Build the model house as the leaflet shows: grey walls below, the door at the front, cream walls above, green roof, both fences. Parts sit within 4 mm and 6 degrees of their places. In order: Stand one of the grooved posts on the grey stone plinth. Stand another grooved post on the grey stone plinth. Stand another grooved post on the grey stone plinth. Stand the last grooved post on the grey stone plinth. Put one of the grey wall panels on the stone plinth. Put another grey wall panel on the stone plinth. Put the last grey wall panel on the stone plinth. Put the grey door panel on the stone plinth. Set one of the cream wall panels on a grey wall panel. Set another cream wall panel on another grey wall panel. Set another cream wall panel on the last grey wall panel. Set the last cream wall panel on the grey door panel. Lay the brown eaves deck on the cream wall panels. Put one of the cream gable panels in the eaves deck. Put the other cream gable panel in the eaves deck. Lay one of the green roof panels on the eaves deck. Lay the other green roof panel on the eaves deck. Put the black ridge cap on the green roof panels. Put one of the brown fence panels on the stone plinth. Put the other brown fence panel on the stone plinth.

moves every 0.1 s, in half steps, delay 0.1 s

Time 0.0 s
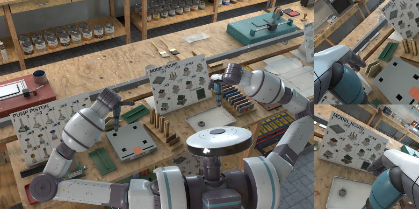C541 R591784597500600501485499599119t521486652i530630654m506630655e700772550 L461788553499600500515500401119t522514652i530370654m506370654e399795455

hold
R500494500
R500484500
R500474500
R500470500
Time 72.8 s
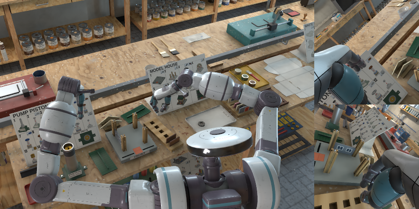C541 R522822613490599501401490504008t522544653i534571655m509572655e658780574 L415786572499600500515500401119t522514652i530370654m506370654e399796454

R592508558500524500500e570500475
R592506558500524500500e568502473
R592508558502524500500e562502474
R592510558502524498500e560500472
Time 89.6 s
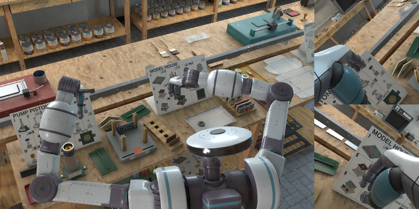C541 R545817638497599510454489588008t521544653i534572655m509572654e669764567 L416786572499600500515500401119t522514652i530370654m506370654e399796454

R593516562e555522480
R593516566502500500500e551524480
R591516566e543524483
R589516568502500502500e539522483
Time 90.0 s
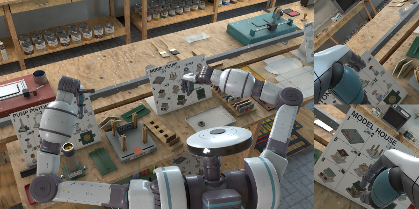C541 R565820652497599511454489588008t521544653i534572655m509572654e679769563 L415786572499600500515500401119t522514652i530370654m506370654e399796454

R589516570e533522486
R589514570e527522488
R587516570e518518493
R587518572e514520495
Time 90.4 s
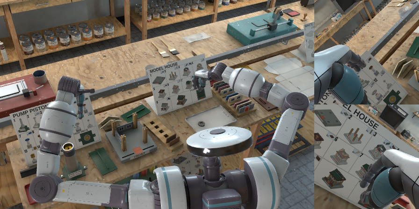C541 R584824666496599511454489588008t521544653i534572655m509572654e685773561 L416786572499600500515500401119t522514652i530370654m506370654e399796454

R587516574e508526499
R585514574502502502500e504522502
R585522572e498526504
R585518574504500500500e491524511
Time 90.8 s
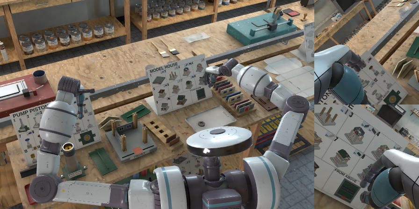C541 R603828682496599511454488588008t521544653i534572655m509572654e685778561 L416787572499600500515500401119t522514652i530370654m506370654e399796454

R585522574e487528509
R581522571e481526511
R572524561e475526516
R560528550502502500500e477526514
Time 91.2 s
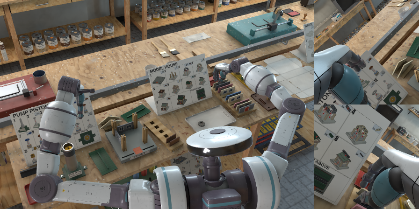C541 R621832697496599512454488588008t521544653i534572655m509572654e681784565 L416786572499600500515500401119t522514652i530370654m506370654e399796454

R543524539
R528526524502500500500
R513520511
R504512504
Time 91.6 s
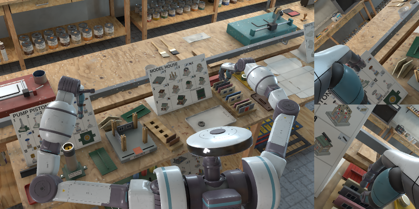C541 R629837704495599512454487588008t521544653i534572655m509572654e677789567 L415787572499600500515500401119t522514652i530370654m506370654e399796454

R500504500
hold
hold
hold
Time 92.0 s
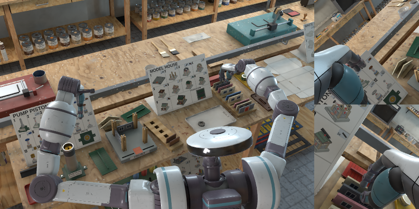C541 R629838704495599513454487588008t521544653i534572655m509572654e677789567 L415786572499600500515500401119t522514652i530370654m506370654e399796454

R500512502
R500524504
R500532504
R500528502
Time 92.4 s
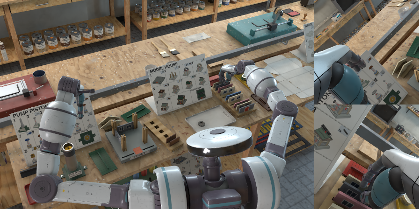C541 R629842704495599513454487588008t521544653i534572655m509572654e677791567 L415786572499600500515500401119t522514652i530370654m506370654e399796454

R500522500
R502512498
hold
hold
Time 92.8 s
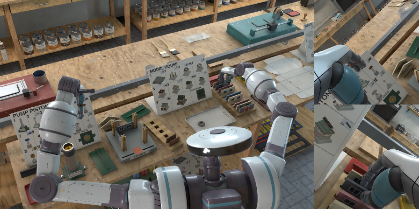C541 R629845704495599513454487588008t521544653i534572655m509572654e677793567 L415786572499600500515500401119t522514652i530370654m506370654e399796454

R500502500
hold
Rt500501500i500498500m500498500
Rt500504500i500495500m500495500
Ri500494500
Rt500499500i500496500m500495500
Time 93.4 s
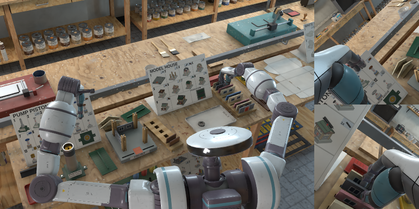C541 R629845704495599513454487588004t521545653i534569655m509570655e677793567 L415786572499600500515500401119t522514652i530370654m506370654e399796454

Rt501503499i499498499m500499499
Rt501509497i499496498m500498498
Rt502515495i499495497m500497497
Rm500496498
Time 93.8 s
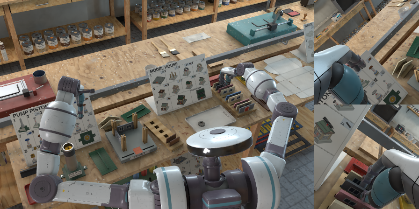C541 R629845704495599513454487588002t521546653i534568655m509569654e677793567 L415786572499600500515500401119t522514652i530370654m506370654e399796454

Ri498494498m499495498
Ri498493498
hold
hold
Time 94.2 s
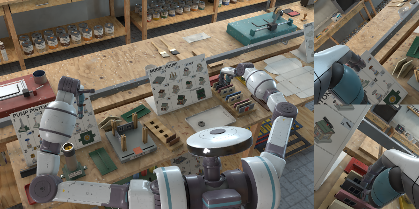C541 R629845704495599513454486588001t521547653i534568655m509569654e677793567 L415786572499600500515500401119t522514652i530370654m506370654e399796454

hold
R500498500
R500494500
R500488502
R500484502
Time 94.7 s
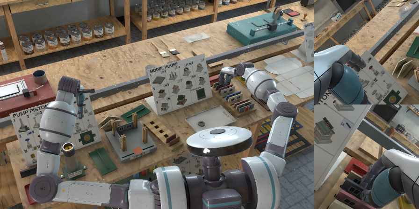C541 R629844704496599513454487588001t521547653i534568655m508569654e677792567 L416787572499600500515500401119t522514652i530370654m506370654e399796454

R500480500e500484500
R500476498
R498464496
R491452493500498500500
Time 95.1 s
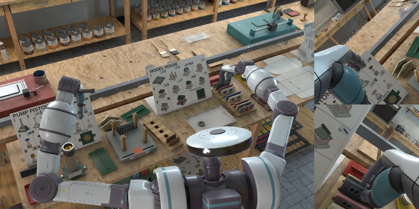C541 R629839704495599513454487588001t521547653i534568655m508569654e677789567 L415787572499600500515500401119t522514652i530370654m506370654e399796454

R481440481500494500500
R468436466500488500500
R452438449498482500500e521468487
R439444436498478500500e523470486
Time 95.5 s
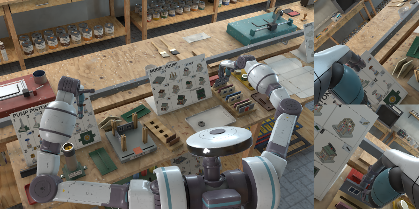C541 R623826697495599512447487584001t521547653i534568655m508569654e681783564 L416786572499600500515500401119t522514652i530370654m506370654e399796454

R431454429498476500500e523478486
R429468425498474498500t501512497e521488487 Le500500498
R426476423498472500500e519492487
R424480421496472500500e513492489
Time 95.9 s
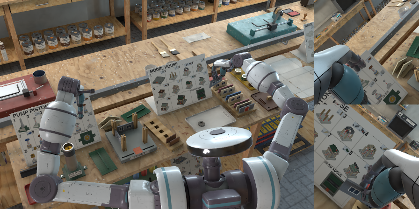C541 R608818682494599511433487573001t521547653i534568655m508569654e686780561 L415786572499600500515500401119t522514652i530370654m506370654e399795453

R424486419496472500500e508498495 Le500504502
R422488421498472500500e506498496
R422492421498472500500
R420488423498472500500
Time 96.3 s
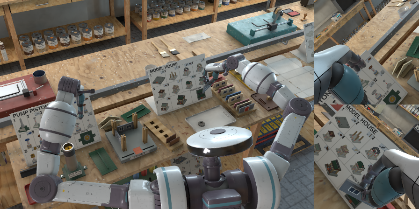C541 R591815665492599510420488558001t521547653i534568655m508569654e688779560 L415786572499600500515500401119t522514652i530370654m506370654e399795453

R422494423496472498500
R420492423496472500500
R417490426496472500500e481494511
R415490428498472500500e475490514
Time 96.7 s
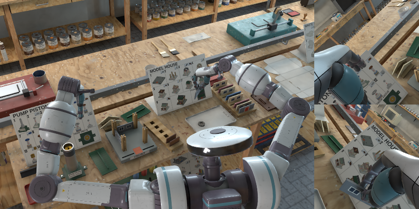C541 R575813649492599507410490541001t521547653i534568655m508569654e685779562 L416786572499600500515500401119t522514652i530370654m506370654e399795453

R413490428498472498500e469492516
R415490430498472500500e463496521
R413490432498472500500e457500523
R415492434498472500500e452502525
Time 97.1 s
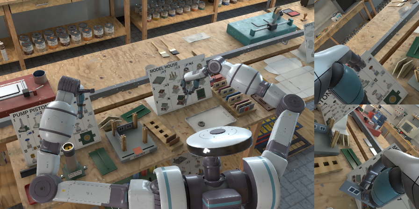C541 R556811634491600504403491522001t521547653i534568655m508569654e678777566 L415787572499600500515500401119t522514652i530370654m506370654e399796454

R411490434498472500500e446496526
R411488436498472500500e440492526
R409490438498472500500e436498527
R409492438498472498500e428500527
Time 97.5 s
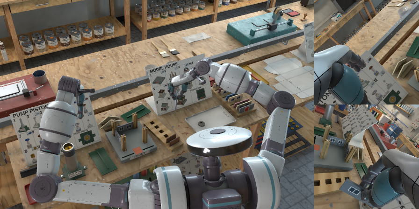C541 R537809621491600502400491502001t521547653i534568655m508569654e665776571 L416786572499600500515500401119t522514652i530370654m506370654e399796454

R410492440498472498500e424496525
R408486442500472500500e419496524
R408492442500472500500e415500522
R408494440498472500500e415498518
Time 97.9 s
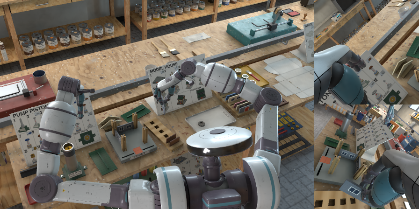C541 R518807608492600500402492481001t521547653i534568655m508569654e649776576 L416787572499600500515500401119t522514652i530370654m506370654e399796454

R408492442498472500500
R408496442500472500500
R416500450500474500500e414506508
R429504457500478500500e428500503
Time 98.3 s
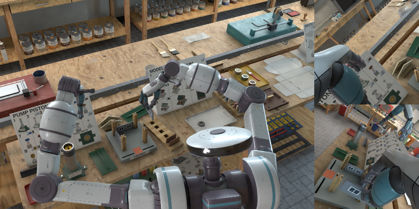C541 R498806596493600498408493462001t521547653i534568655m508569654e629776579 L415787572499600500515500401119t522514652i530370654m506370654e399796454

R445510466500484502500
R460518475500490502500
R481518487500494500500
R494514496
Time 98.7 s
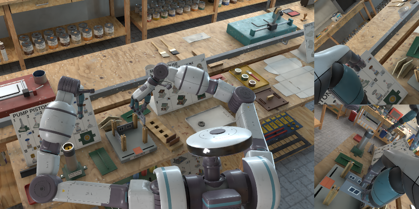C541 R489809591493600497412493453001t521547653i534568655m508569654e620778579 L415787572499600500515500401119t522514652i530370654m506370654e399795454

hold
hold
R500500500
hold
hold
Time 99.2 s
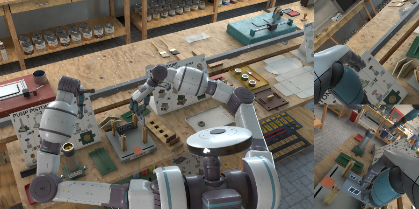C541 R489810591493600497412493453001t521547653i534568655m508569654e620779579 L415786572499600500515500401119t522514652i530370654m506370654e399795453

R502504500502502500500
R502506498502504500500
R502506498
R502506498
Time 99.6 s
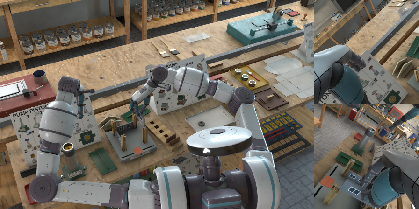C541 R490811590493600498411493455001t521547653i534568655m508569654e621779579 L416786572499600500515500401119t522514652i530370654m506370654e399795454

hold
hold
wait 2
R500502500
hold
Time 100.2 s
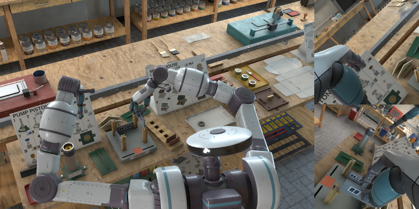C541 R490812590493600498411493455001t521547653i534568655m508569654e621779579 L415786572499600500515500401119t522514652i530370654m506370654e399795454

R498506500
R498508500
R500508500
R500506500
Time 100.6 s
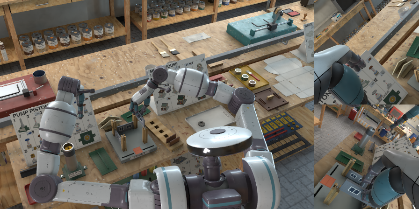C541 R489813590493600498411493455001t521547653i534568655m508569654e621780579 L415787572499600500515500401119t522514652i530370654m506370654e399795454

R500504500
hold
hold
R500510500
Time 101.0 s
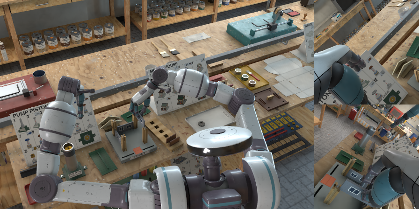C541 R489814590493600498411493455001t521547653i534568655m508569654e621780579 L415786572499600500515500401119t522514652i530370654m506370654e399795454

R500520500e506500500
R502532502e504510502
R500536502502502500500e506516502
R500548500e506524502
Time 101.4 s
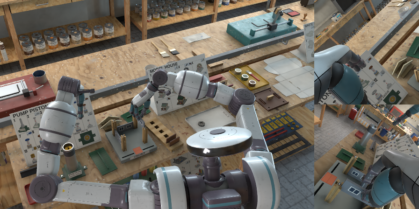C541 R490820591494600498411494455001t521547653i534568655m508569654e622783579 L415787572499600500515500401119t522514652i530370654m506370654e399796454

R500550500e504524502
R502556500e506530502
R502556502e504530502
R500550502e500526502
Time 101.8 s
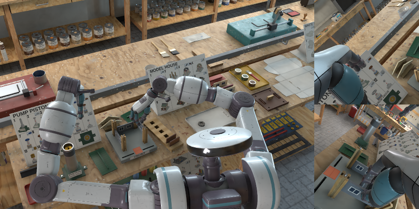C541 R490831591494600499411494455001t521547653i534568655m508569654e623788580 L415786572499600500515500401119t522514652i530370654m506370654e399796454

R500544502e504522500
R500536500
R500526500
R500518500
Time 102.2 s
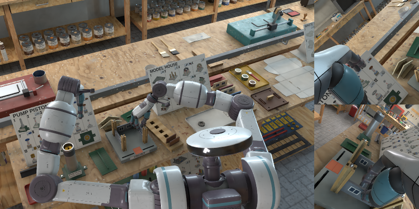C541 R490839591494600499411494455001t521547653i534568655m508569654e623793580 L416786572499600500515500401119t522514652i530370654m506370654e399795454

R500510500
hold
hold
R500502502t501509497i499495498m500496498
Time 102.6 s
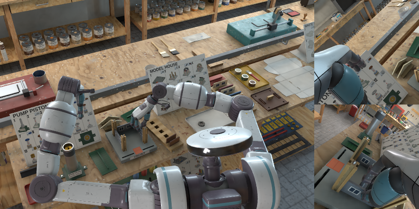C541 R490840591494600499411494455002t521547653i534568655m509569654e623793580 L415786572499600500515500401119t522514652i530370654m506370654e399795454

R500504502t500503499i500498499m500499499
Rt500499500i500501500m500501500
hold
Rt500499500i500501500m500501500
Rt500499500i500501500m500501500
Rt500497500i500503500m500503500
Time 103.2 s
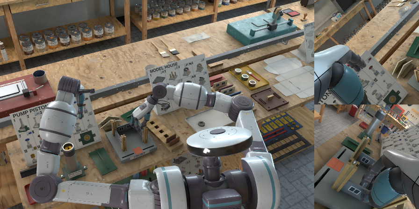C541 R490841591494600499411494455005t521545653i534570655m509571654e623794580 L415787572499600500515500401119t522514652i530370654m506370654e399796454

Rt500495500i500506500m500505500
Rt501496500m500504500
Ri500503500
Rt501502500i500499500
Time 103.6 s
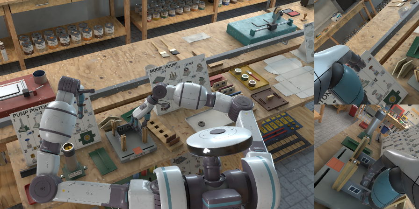C541 R490841591494600499411494455014t521541653i534575655m509575654e623794580 L415786572499600500515500401119t522514652i530370654m506370654e399796454

R500496500t500501500
R500492500t500505499i500497499m500498499
R500484500t500502500m500498500
R500476500m500499500
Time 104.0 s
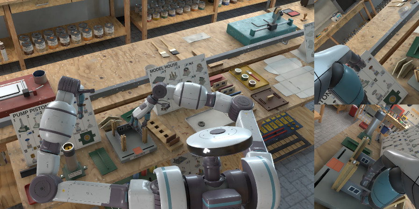C541 R490840591494600499411494455010t522543653i534573654m509575654e623793580 L415786572499600500515500401119t522514652i530370654m506370654e399796454

R508468501500502500500t500505499i499497500m500498500
R523466506500506500500t499500500i500500501m500499500e522474500
R545468515500510500500t500502499i500501500e546472499
R564472522500516500500t500498500i500501500m500499500e570480495
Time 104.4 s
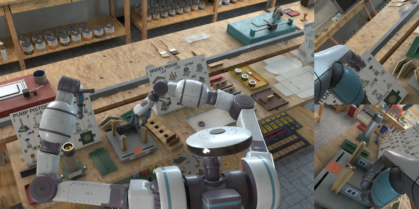C541 R493833592494600499409494458006t521546653i533571655m509573654e628788580 L415787572499600500515500401119t522514652i530370654m506370654e399796454

R582478528500522502500e593482489
R596484531500526502500t500498501e605484485
R605488533500526502500e613486478
R605494535500526500500
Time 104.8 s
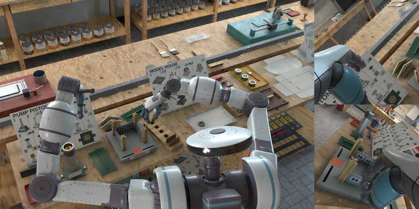C541 R511829598492600501404493474008t521544653i533572654m509572654e650785577 L416787572499600500515500401119t522514652i530370654m506370654e399796453

R603494535498528500500
R603498535498528500500e600492465
R605498535500528502500e601492459
R605498535500528502500e593494457
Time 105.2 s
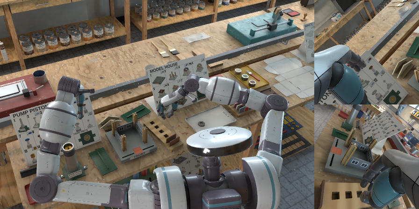C541 R533828605492600502401492494008t521544653i533572654m509572654e672784569 L415786572500600500515500401119t522514652i530370654m506370654e399795453

R605502535500526502500e591498454
R605502535500526500500
R603502535500528500500
R603504535500528500500e575498449
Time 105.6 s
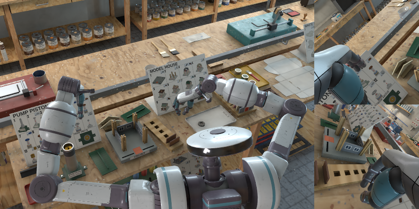C541 R556828613491599504401490514008t521544653i533572654m509572654e690784559 L415786572499600500515500401119t522514652i530370654m506370654e399796454

R603504535500526500500e569498449
R605502535500528502500e568502445
R605504535500528502500e562504446
R605504535502528500500e560504444
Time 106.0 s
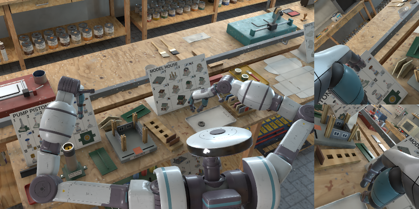C541 R578829620490599506407488534008t521544653i533572654m509572654e705784547 L415787572499600500515500401119t522514652i530370654m506370654e399796454

R603506535502528500500e554504446
R603508535500528500500e549508449
R603504537500526502500e543504451
R603504535500526502500
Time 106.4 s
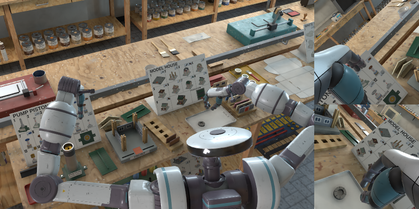C541 R600830628491599509415487552008t521544653i533572654m509572654e715785536 L415786572499600500515500401119t522514652i530370654m506370654e399796454

R603508535502528502500
R603508535502528500500
R603506535502528500500e531502456
R603508535500528500500e527500460
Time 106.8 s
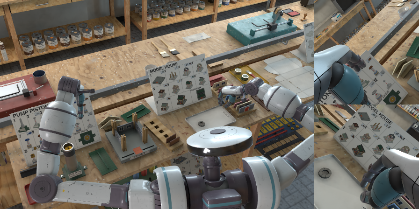C541 R622831635491599511428486568008t521544653i533572654m509572654e722787526 L416786572499600500515500401119t522514652i530370654m506370654e399795453

R605510535502528502500e525502460
R603512535502528502500
R597510533502526502500
R584514528500522500500
